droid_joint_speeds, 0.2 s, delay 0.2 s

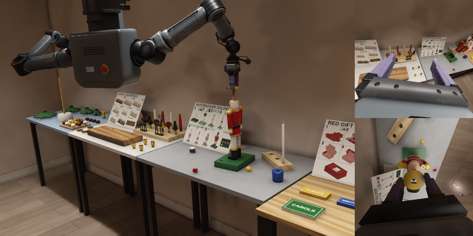R joints -22 126 3 105 -60 26 28, 417 -505 1233, 0 0 -100, -100 -4 0, 54. L joints 112 115 -79 121 -61 34 -101, 385 452 1428, 69 -55 -48, -62 -78 0, 94. Torso joints 610. Base. Camera -1369 -1187 1532, 84 49 -23, 49 -87 -7

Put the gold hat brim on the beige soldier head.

[-0.04, -0.01, 0.00, 0.00, 0.02, -0.02, 0.01, 0.53, 0.00, 0.00, 0.00, 0.00, 0.00, 0.00, 0.00, 0.00, 0.000, 0.000, 0.000, 0.00]
